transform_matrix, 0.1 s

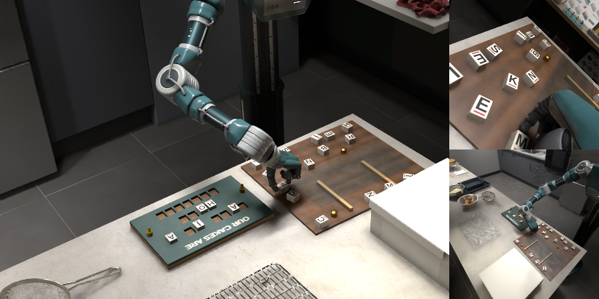R 483 -147 33, 1 0 -100, -40 91 0, 21, tips 15 22 124, 15 72 125, 6 43 74, -10 41 66, -21 40 59. Base. Camera 1990 -693 1268, -80 21 -57, 30 95 -7
matrix: -0.915 -0.403 0.005 0.483 -0.403 0.915 -0.002 -0.147 -0.004 -0.004 -1.000 0.033; gripper: 0.021; thumb: 0.015 0.022 0.124; index: 0.015 0.072 0.125; middle: 0.006 0.043 0.074; ring: -0.010 0.041 0.066; little: -0.021 0.040 0.059
base: 0.000 0.000 0.000

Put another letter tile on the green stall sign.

matrix: -0.915 -0.403 0.006 0.483 -0.403 0.915 -0.002 -0.147 -0.005 -0.004 -1.000 0.032; gripper: 0.018; thumb: 0.015 0.024 0.124; index: 0.015 0.069 0.125; ring: -0.010 0.040 0.066; little: -0.022 0.040 0.058
